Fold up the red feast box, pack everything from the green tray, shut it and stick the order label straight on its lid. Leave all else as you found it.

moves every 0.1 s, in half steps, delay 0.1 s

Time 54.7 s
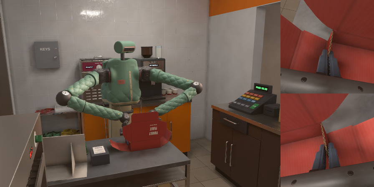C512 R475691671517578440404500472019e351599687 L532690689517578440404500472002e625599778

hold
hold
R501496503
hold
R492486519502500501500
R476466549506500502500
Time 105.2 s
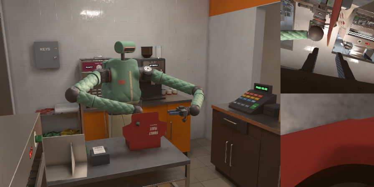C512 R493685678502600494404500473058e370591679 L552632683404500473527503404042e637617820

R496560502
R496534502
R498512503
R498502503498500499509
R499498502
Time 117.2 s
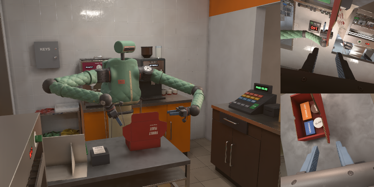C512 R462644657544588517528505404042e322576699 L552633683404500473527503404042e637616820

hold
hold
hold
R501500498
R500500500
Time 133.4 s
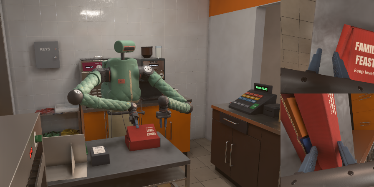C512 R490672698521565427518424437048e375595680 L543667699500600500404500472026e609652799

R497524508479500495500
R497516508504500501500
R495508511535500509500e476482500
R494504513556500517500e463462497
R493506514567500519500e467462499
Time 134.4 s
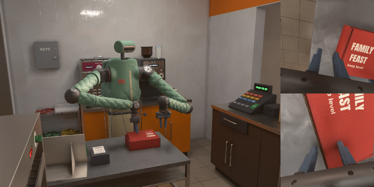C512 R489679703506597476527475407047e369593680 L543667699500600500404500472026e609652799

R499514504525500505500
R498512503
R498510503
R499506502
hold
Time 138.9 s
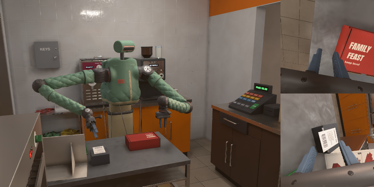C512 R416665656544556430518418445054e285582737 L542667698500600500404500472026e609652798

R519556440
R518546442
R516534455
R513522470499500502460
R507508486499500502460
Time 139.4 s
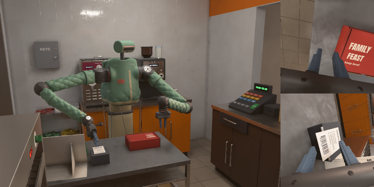C512 R420677642545556431518418446054e293586726 L542667698500600500404500472026e608652798

R502498497500500500460
R499496502500500500460
R501498503500500500473
hold
hold
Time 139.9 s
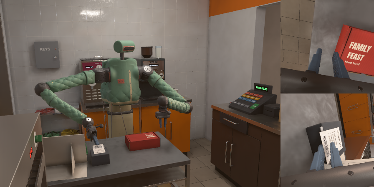C512 R421679640545556431518418446009e295587724 L542667699500600500404500472026e609652799

hold
R499494504499500502500
R501470506491500499500
R500440510482500495500
R503418524474500492500e483498522
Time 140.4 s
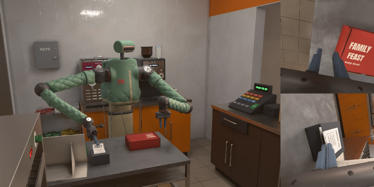C512 R421676640546554429517416448000e294588725 L542667698500600500404500472026e609652798

R514412539470500491500
R549436556476502493500
R585468570485502494500
R609492577492502497500e562542434
R614500581494502498500e575546426
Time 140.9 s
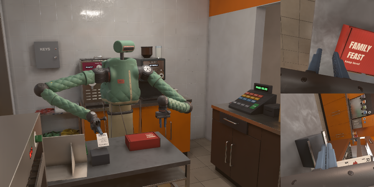C512 R430661651548536420511407465000e293590727 L542667699500600500404500472026e609652799

R615498584494502498500e584552424
R610500583e590558429
R609500585496502499500e599564430
R609498582494502498500e610564432
R610500583e619566436
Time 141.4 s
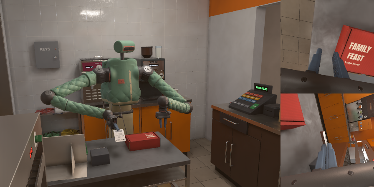C512 R458661671547532418510405469000e313603710 L542667698500600500404500472026e608652798

R607498578496500499500e621564444
R602500577496502499500e627568453
R601502576497502498500e626568461
R582512561497502498500e606558476
R560522546e581548488
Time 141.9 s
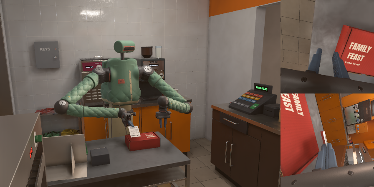C512 R485662691546528416508404473000e344620697 L543667698500600500404500472026e608652798

R531516526
hold
hold
hold
hold
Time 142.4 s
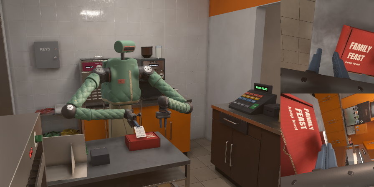C512 R493665697546527415507404473000e355627695 L543667699500600500404500472026e608652798

hold
R498498499
hold
R497498501
hold
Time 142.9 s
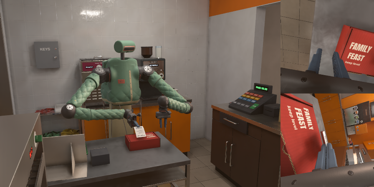C512 R493665696546527415507404473000e355627695 L543667698500600500404500472026e608652798

hold
R499498502
R499506502 L474498492e495488472
R497518505 L433502474e494464435
R495528507 L401504461e488442407
R494530508 L388504455500502500500e482432395
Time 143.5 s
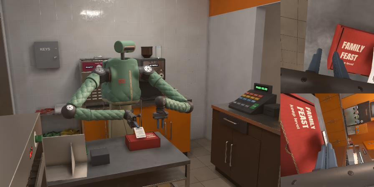C512 R493668697546527415507404473000e354628696 L534668695500600500404500472026e608649793

R496528509 L388502455e474428393
R497528512 L387502456e458444396
R498524511 L395504459e439480412
R499522509 L395510459e422506422
R500516507 L421526470
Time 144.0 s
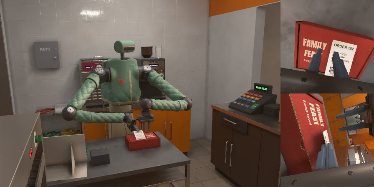C512 R492676699546527415507404473000e355632698 L506670683500600500404501473026e600635768

R500510507 L455548484
R501506506 L483560496
L496548502
L501528503
L501512503
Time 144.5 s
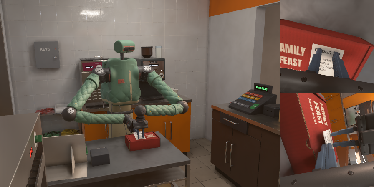C512 R492678699546527415507404473000e355634699 L498681679500600500404500473026e590641763

R501498503499500502512
hold
R499498504500500500500
hold
hold
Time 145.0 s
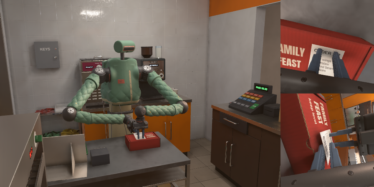C512 R492678699546527415507404474012e355634699 L497682679500600500404500473026e590641763

hold
R494492513
R486488527
R473482540500496500500e478492504
R456480540500490500500e454476507
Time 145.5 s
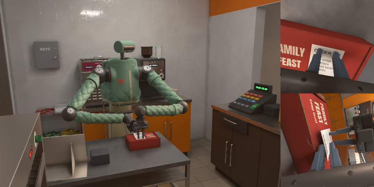C512 R490677703546527415508404473012e354634699 L497682679500600500404500473026e590641763

R435474535498484499500e418456514 L501498503
R414472533500476500500e380432527 L499484504
R405468518500474500500e362414539 L494480523
R401462493500476500500e353394547 L486482556
R404460473498480499540e361392558 L486500563
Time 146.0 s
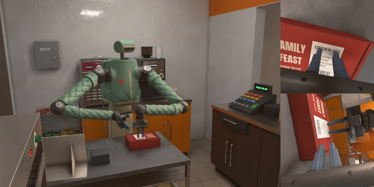C512 R470670709560527425512404475012e330622705 L496680682500600500404500473026e591641763

R409458459499482502540e366394571 L496514538
R412460454499482502540e376400582 L502520511
R414462453500482500540e386408592 L502514501
R433470464500488500540e420436574 L500498500
R465484481500494500538e463466536 L501484503
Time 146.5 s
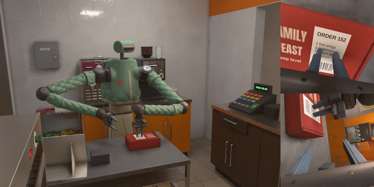C512 R449662699570527434516404478072e297596724 L495682689500600500404500473026e592643767

Re495494504 L497480522
L490486554
L485502560
R501496506 L491514538
L498516513
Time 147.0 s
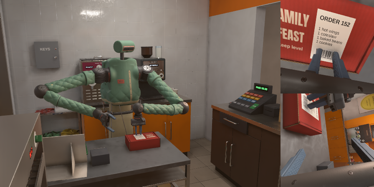C512 R445660696572527436516404478110e291592729 L492681697500600500404500473026e594645770

L501512503
L502482501
L502444504e513454470
L516418509500500500540e533424467
L539418514500500500540e544430489
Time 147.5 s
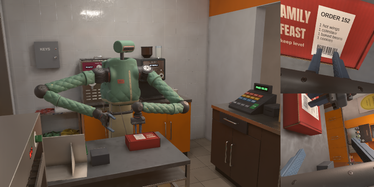C512 R445660696572527436516404478110e291592729 L493676698500600500404500473026e595643769

L562438523502500501540e550458520
L583452528500500500540
L594462528500500500540
L597464528500500500524
L596466527
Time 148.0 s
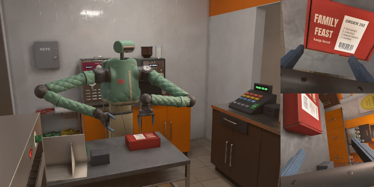C512 R445660697572527436516404478110e291592729 L511662703500600500404500473110e610630775

L596466530
L597464528
L594466528e554460563
L575472522
L540484513
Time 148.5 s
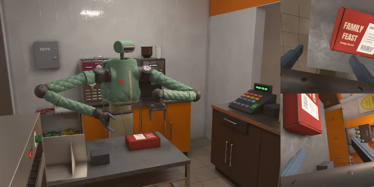C512 R445660696572527436516404478110e291592730 L535654710500600500404500473110e625621793

hold
L499498502
hold
hold
hold
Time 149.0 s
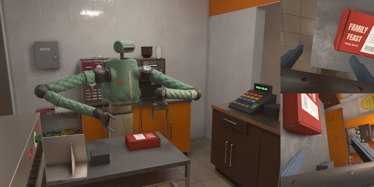C512 R445660696572527436516404478110e291592730 L538653711500600500404500473110e628619797

R505496506 L504498505
hold
R502496504
hold
L501498503
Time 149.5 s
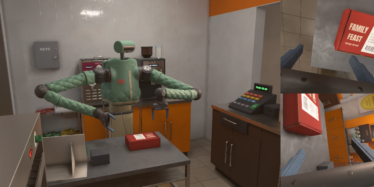C512 R445660697572527436516404478110e291592729 L538653711500600500404500473110e628618797

hold
hold
hold
hold
hold
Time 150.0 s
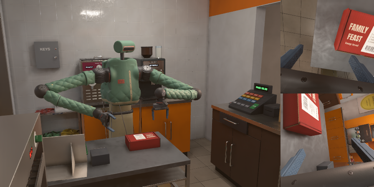C512 R445660697572527436516404478110e291592729 L538653711500600500404500473110e628618797

hold
hold
hold
hold
hold
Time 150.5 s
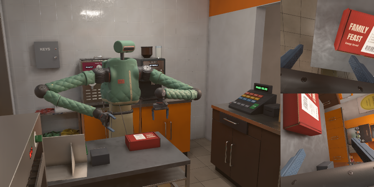C512 R445660697572527436516404478110e291592729 L538653711500600500404500473110e628618797

done
